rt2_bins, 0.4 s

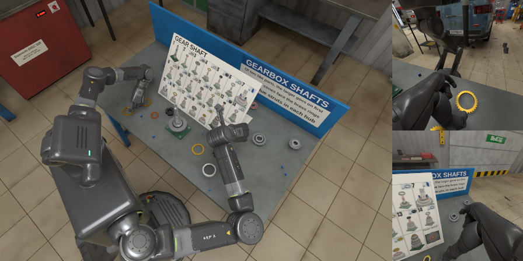R 548 -21 1056, 21 45 -87, 90 -43 0, 69, tips 15 -10 124, 15 104 124, 6 44 74, -10 40 66, -21 39 59. L 267 537 834, -42 28 -86, 56 83 -1, 41, tips 15 -8 118, 15 -86 119, 6 -44 74, -10 -40 66, -21 -39 60. Base. Camera 124 -353 1924, 28 42 -86, 82 -57 -1

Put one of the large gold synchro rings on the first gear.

0 128 127 128 128 128 128 72 128 128 128 128 128 128 128 128 128 128 128 128 128 128 128 127 128 128 128 128 127 144 128 128 128 128 128 128 128 128 128 128 128 128 128 128 128 128 128 128
